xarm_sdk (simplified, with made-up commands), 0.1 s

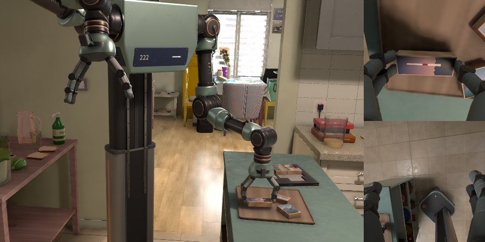R 418 -374 472, 31 -12 -94, -67 -73 -13, 126, tips 0 -75 146, 12 74 147, -12 74 147. L 416 243 40, 0 0 -100, 61 80 0, 83, tips 0 52 145, 12 -48 146, -12 -47 147. Base. Camera 1240 -736 619, -78 58 -23, 59 80 3
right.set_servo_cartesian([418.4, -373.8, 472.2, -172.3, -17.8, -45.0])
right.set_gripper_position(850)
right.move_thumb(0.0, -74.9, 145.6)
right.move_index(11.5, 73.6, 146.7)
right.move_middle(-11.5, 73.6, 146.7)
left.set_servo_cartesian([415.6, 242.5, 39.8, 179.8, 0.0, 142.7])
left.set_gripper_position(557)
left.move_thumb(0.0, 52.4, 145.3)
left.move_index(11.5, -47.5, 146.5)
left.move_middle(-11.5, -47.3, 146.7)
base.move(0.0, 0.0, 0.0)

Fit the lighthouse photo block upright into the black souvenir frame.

right.set_servo_cartesian([418.2, -373.8, 472.3, -172.3, -17.9, -45.0])
left.set_servo_cartesian([411.3, 254.9, 59.5, 176.8, 1.7, 148.6])
left.set_gripper_position(459)
left.move_thumb(0.0, 39.5, 145.2)
left.move_index(11.5, -36.9, 146.4)
left.move_middle(-11.5, -37.6, 146.7)
base.move(-0.2, 0.1, 0.0)
